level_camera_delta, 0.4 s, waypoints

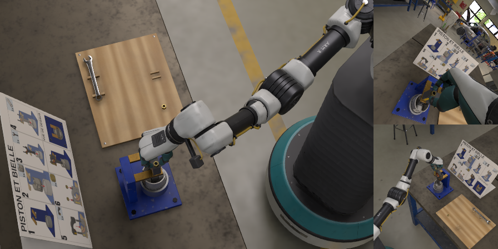R -37 1520 635, 0 100 0, -98 0 -20, 9, tips 14 30 125, 16 61 125, 7 45 70, -10 40 63, -22 40 57. Base. Camera 1751, 3 90 44, 100 -3 0

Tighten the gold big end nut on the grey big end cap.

R500500500500500500491t491510499i510491499m500500499r500500499l500500500 B500500500
